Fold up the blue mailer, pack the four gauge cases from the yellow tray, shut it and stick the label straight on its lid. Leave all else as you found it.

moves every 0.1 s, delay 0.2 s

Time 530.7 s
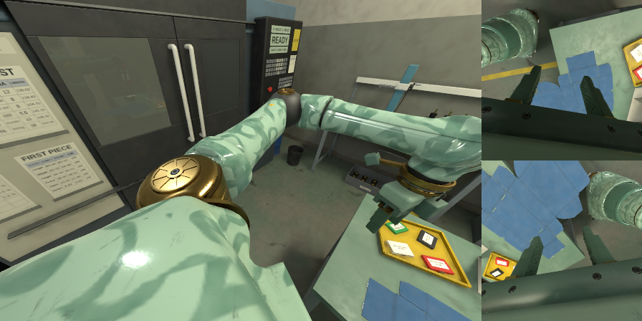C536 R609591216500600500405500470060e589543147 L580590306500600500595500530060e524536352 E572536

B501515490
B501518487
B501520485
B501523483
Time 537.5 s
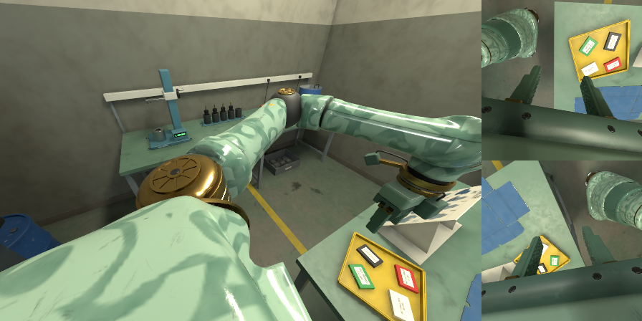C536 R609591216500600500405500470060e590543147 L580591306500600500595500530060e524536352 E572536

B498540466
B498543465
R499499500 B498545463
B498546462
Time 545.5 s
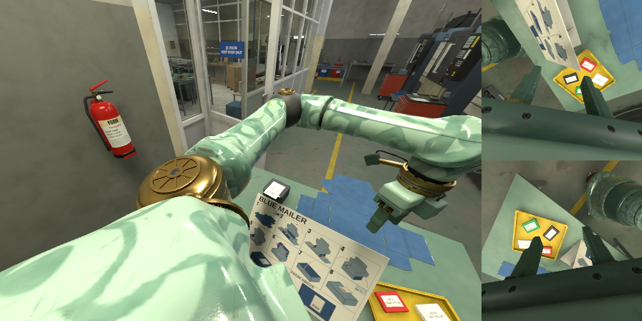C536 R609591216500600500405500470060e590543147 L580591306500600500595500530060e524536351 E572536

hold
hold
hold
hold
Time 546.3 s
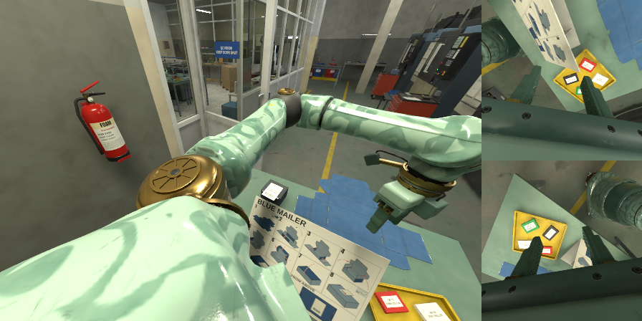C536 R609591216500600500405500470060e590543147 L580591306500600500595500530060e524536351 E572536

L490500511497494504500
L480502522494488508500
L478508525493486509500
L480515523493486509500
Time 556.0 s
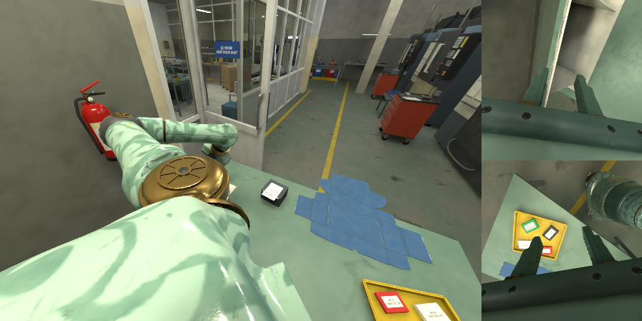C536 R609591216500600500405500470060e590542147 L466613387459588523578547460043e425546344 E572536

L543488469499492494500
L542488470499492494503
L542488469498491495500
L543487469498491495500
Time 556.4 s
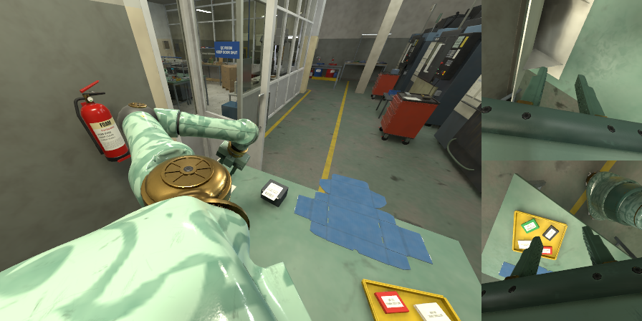C536 R609591216500600500405500470060e590542147 L484608374464591518586540470046e434543352 E572536

L543487469499491494500
L542488469499492494503
L542488470498492495500
L542487470498492495500
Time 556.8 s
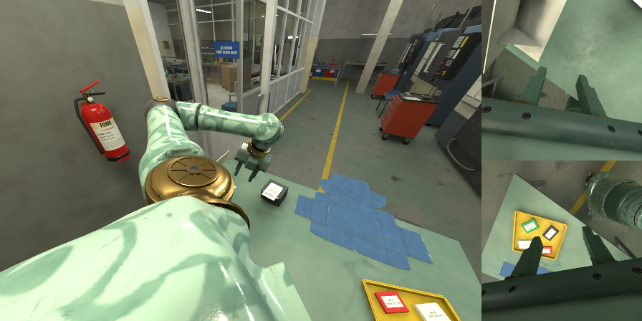C536 R609591216500600500405500470060e590542147 L502602360469594513593533481049e448542360 E572536

L542487470499491494500
L542487470499491494504
L542487470499492495500
L542487470499492495500e547503505
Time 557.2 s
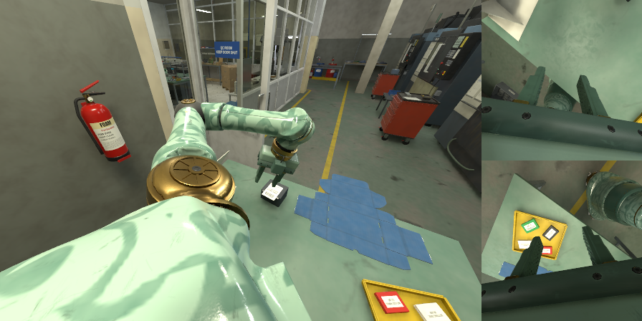C536 R609591216500600500405500470060e590542147 L519597349475596509596526491053e461545364 E572536

L542488470499491494500e545497502
L542490470499491494500e547498498
L543492469499492495500
L543494469499492494504
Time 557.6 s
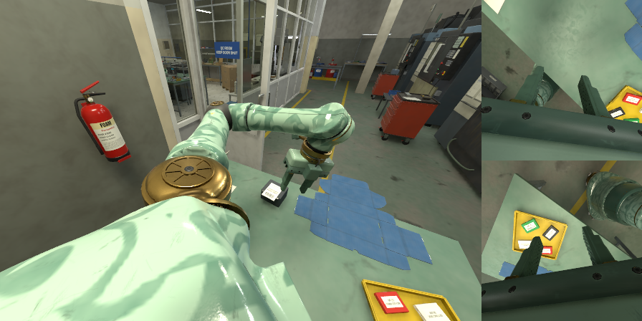C536 R609591216500600500405500470060e590542147 L537592336482598505598518503053e481547366 E572536

L543497470499491494500
L543499470499491494500
L543500470499492494500
L544501470499492494503
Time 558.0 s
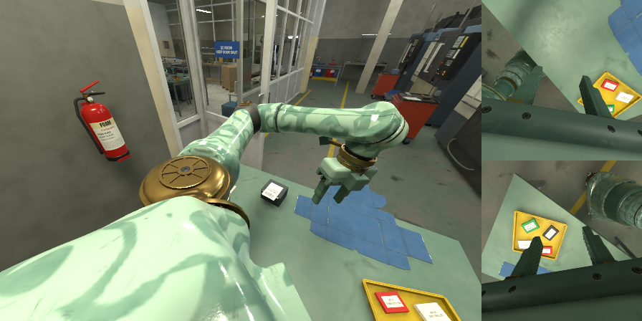C536 R609590216500600500405500470060e590542147 L559590321490599502598509517057e507547361 E572536

L544501470499492494500
L541500472499492494500
L525500483
L508500495500498498500
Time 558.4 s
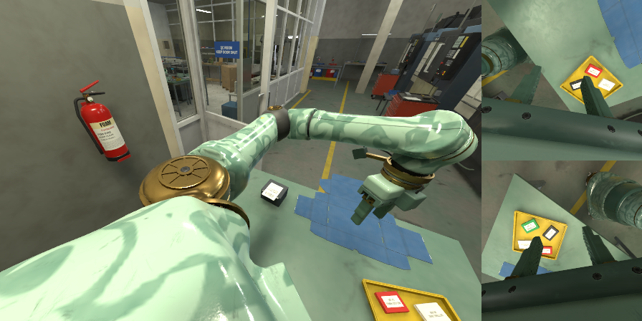C536 R609590216500600500405500470060e589542147 L577590308498600500596502529060e524547352 E572536

Le499506500
hold
hold
L500501499
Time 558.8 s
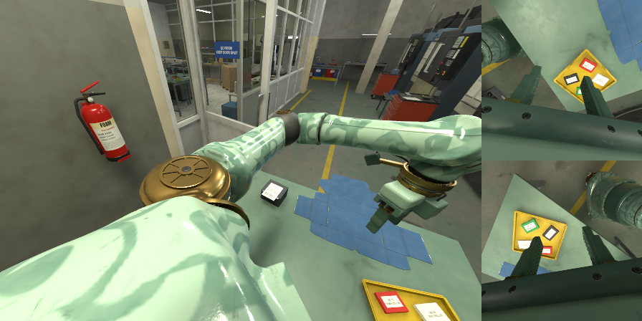C536 R609591216501600500405500470060e590543147 L580591306499600500595501531060e526550351 E572536

B501497505
B503493513
B505489523
B508484532
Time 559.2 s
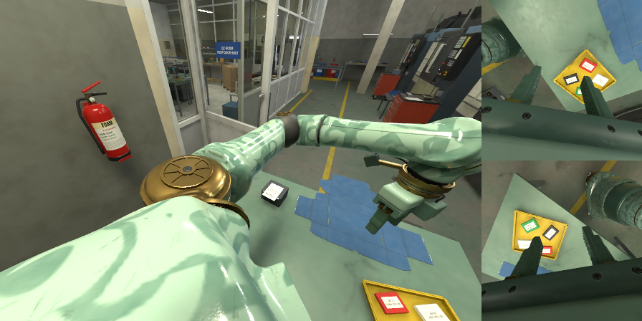C536 R609591216500600500405500470060e590543146 L580591306499600500595501531060e526550351 E572536

B510479541
B512475550
B514472557
B515469563
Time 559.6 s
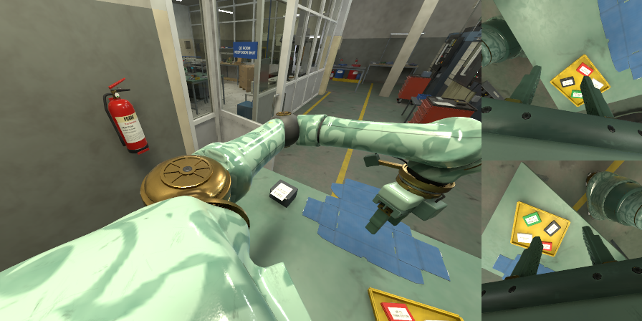C536 R609591216500600500405500470060e590543147 L580591306499600500595501531060e526550351 E572536

B516466568
B518464572
B520463576
B520461579
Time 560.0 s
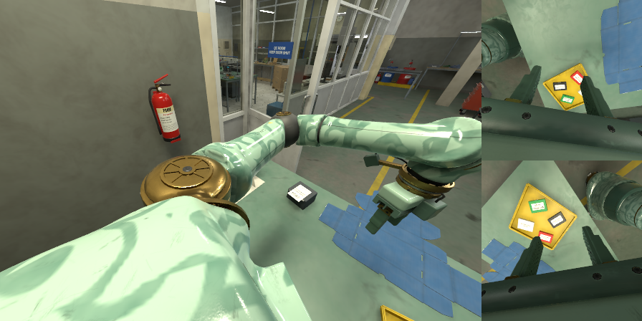C536 R609591216500600500405500470060e586543146 L580591306499600500595501531060e528550352 E572536

B520461580
B520461579
B520461578
B519463576
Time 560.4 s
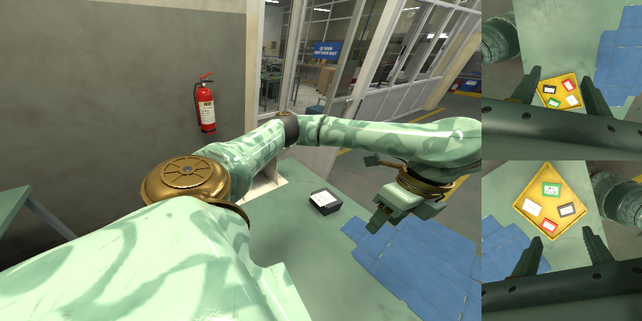C536 R609591216500600500405500470060e590543147 L580591306499600500595501531060e526550351 E572536

B518464573
B517466568
B516469562
B514473555
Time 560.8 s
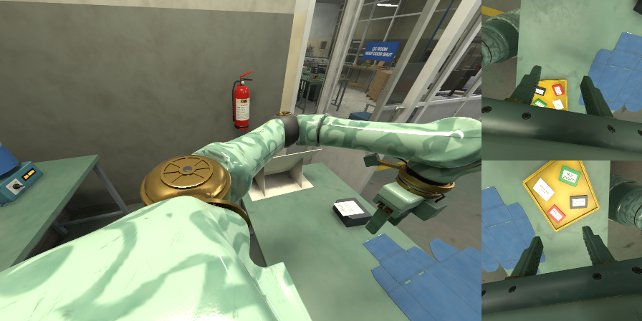C536 R609591216500600500405500470060e586543146 L580591306499600500595501531060e527550352 E572536

B511476548
B509480540
B507484531
B505489522
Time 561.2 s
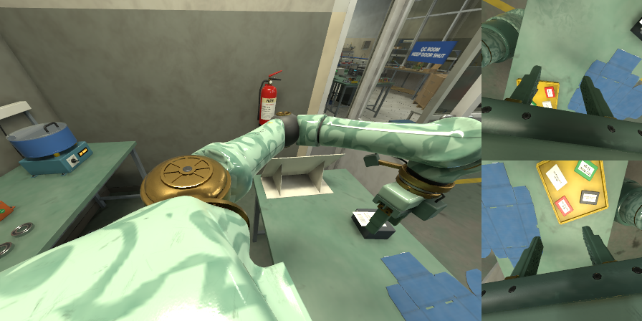C536 R609591216500600500405500470060e589543147 L580591306499600500595501531060e525550351 E572536

B503494513
hold
hold
hold
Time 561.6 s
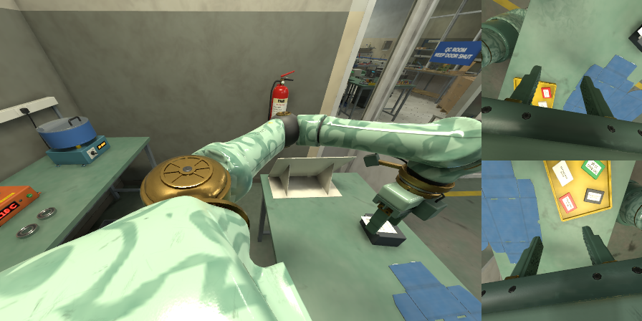C536 R609591216500600500405500470060e589543147 L580591306499600500595501531060e525550351 E572536

hold
hold
hold
hold
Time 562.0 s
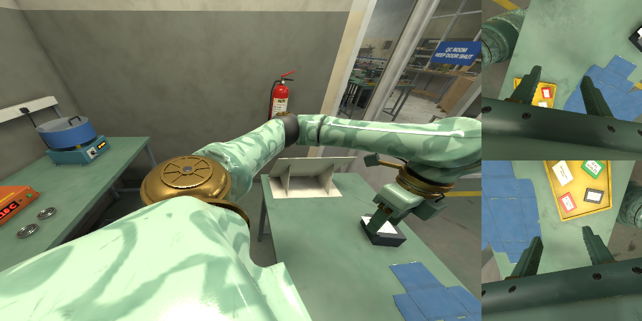C536 R609591216500600500405500470060e590543147 L580591306499600500595501531060e525550351 E572536

hold
E489501
E465505
E434509
E402514
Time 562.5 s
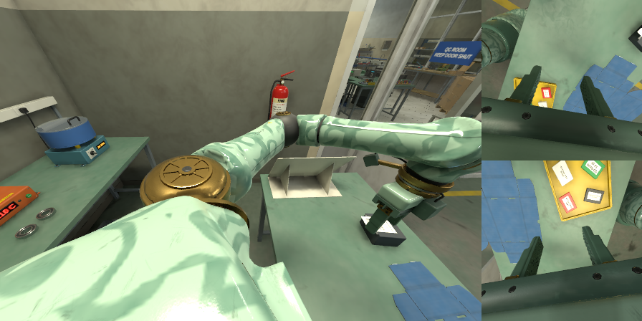C536 R609591219500600500405500467060e592543149 L578591308499600500594501533060e523550352 E571536

E375517
E358520
E351521
E356520
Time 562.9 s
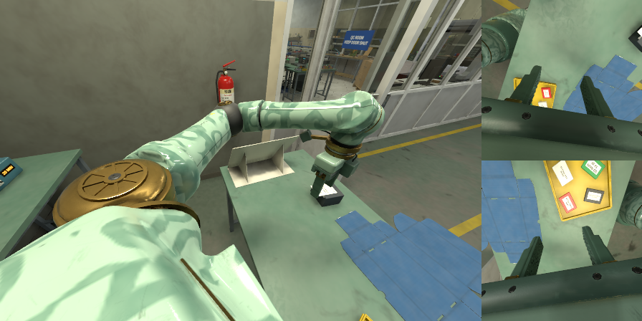C539 R604590267500600500428500431060e617542197 L538590336499600500572501569060e469548352 E546540

E371518
E396514
E428510
hold
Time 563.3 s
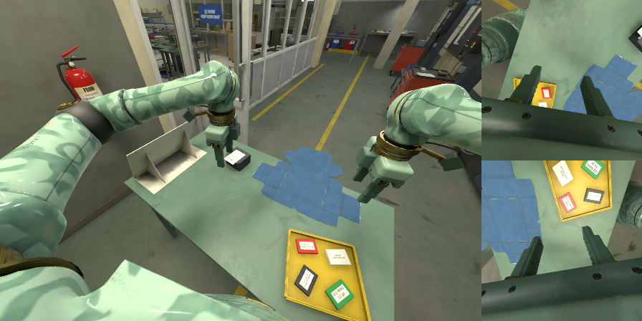C544 R568589319500600500475500403060e616540265 L476588343500600499525501597060e409547321 E514544

hold
hold
hold
hold
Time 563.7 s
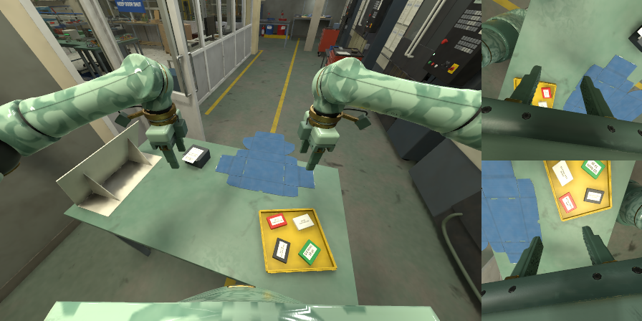C546 R544588334500600500499500400060e604539294 L449588335500600499501501600060e390546297 E500546

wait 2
R500500499 L500500499
R500503500e500502500 L500503500e499500500
R500508500e500506500 L500508500e498501500
R500513500e500510501 L500513500e498506500
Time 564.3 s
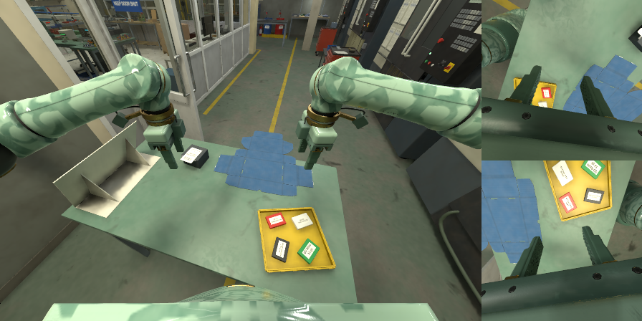C546 R544588335500600500499500400060e604539295 L449588335500600499500501600060e390546297 E500546

R500517500e501514501 L500517500e499511501
R500520499e501518501 L500521499e499516501
R500524499e501520501 L500524499e498517501
R500524500e501521502 L500524500e498517501
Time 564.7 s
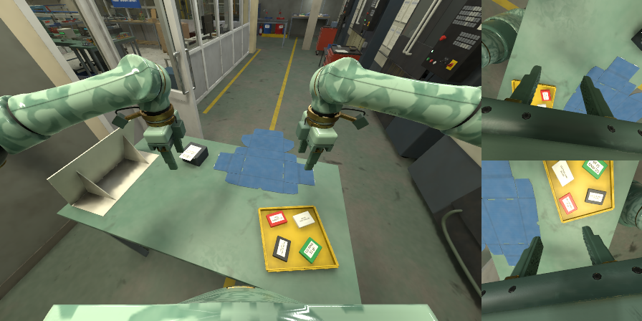C546 R544588334501600500499500400060e604538294 L449588334500600499500501600060e389543296 E500546

R500523500e501521502 L499523500e499519502
R500522500e501521502 L500522500e499520502
R500522500e501521502 L500521500e499519502
R500519499e501519502 L500519499e499517502
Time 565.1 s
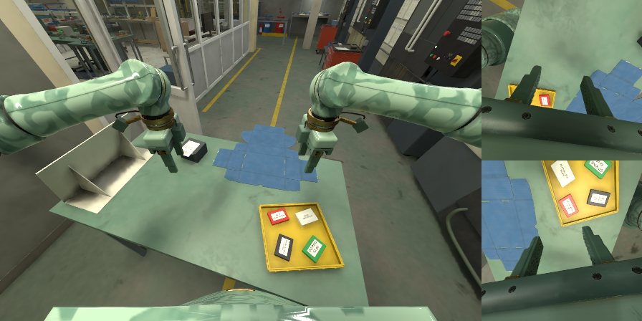C546 R544590332500600500499500400060e605537293 L449590332500600499500501600060e388541295 E500546

R500518499e501517502 L500518499e499516502
R500517500e501517502 L500517499e499516502
R500516500e501516502 L500516500e499515502
R500517499e501516502 L500517500e499515503
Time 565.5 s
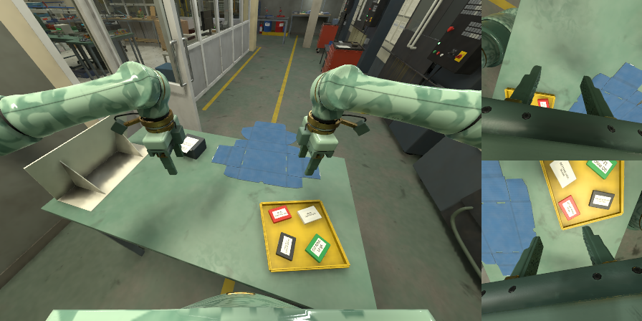C546 R544590331500600500499500400060e605537292 L449590331500600499500501600060e388541294 E500546

R500520499e501519503 L500520500e499518503
R500520500e501520503 L500520499e499519503
R500518500e501518503 L500518500e499517503
R500517500e501518503 L500517500e499517503
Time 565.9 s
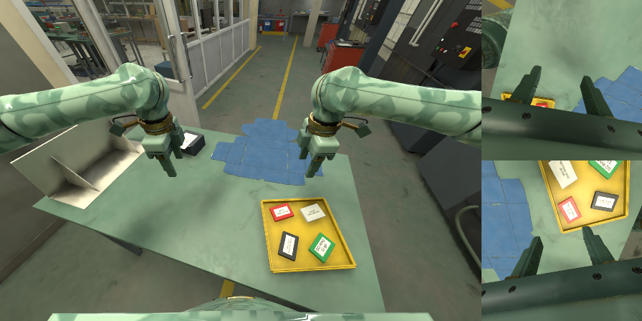C546 R544590329500600500499500400060e606536291 L449590329500600499501501600060e387540294 E500546

R500518499499500500500e501518503 L500518499e499517503
R500516499e501516503 L500516499e499515503
R500517500e502517503 L500517499e499516503
R500518500e502517503 L500518500e499517503
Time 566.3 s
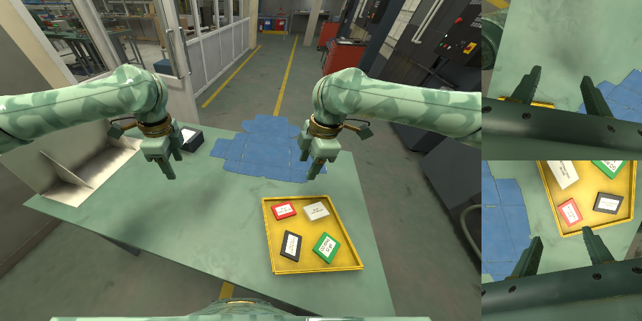C546 R544590326500600499499499400060e606537290 L449590326500600499500501600060e386540292 E500546

R500515500e502515503 L500515500e499515503
R500515499e502516503 L500516499e499515504
R500520499e502519504 L500520499e498518504
R500522500e502521504 L500522500e498520504
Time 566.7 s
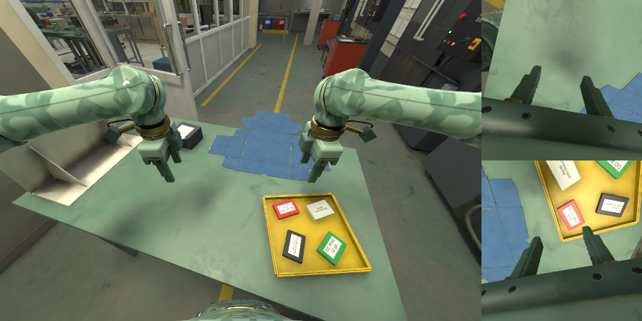C546 R544590324500600499499499400060e607537289 L449590324500600499500501600060e385539291 E500546

R500518500e502518503 L500518500e498517504
R500516499e502516503 L500515499e498514504
R500517498e503517504 L499516498e498516504
R500515499e503517504 L499515499e498516505
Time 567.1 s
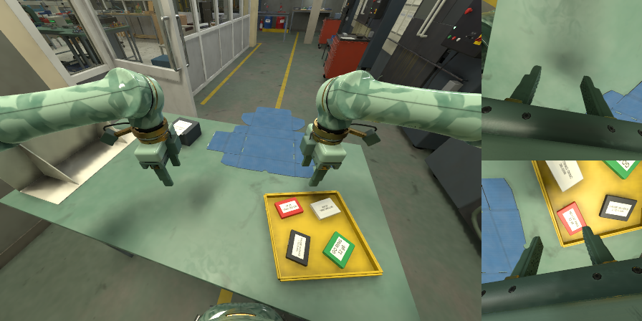C546 R544590320501600499499499400060e608536288 L449589320500600499500501600060e384538290 E500546

R500511500501500500500e502513503 L500512500e499512504
R500506499e501507502 L500507500e500506503
hold
L500500498
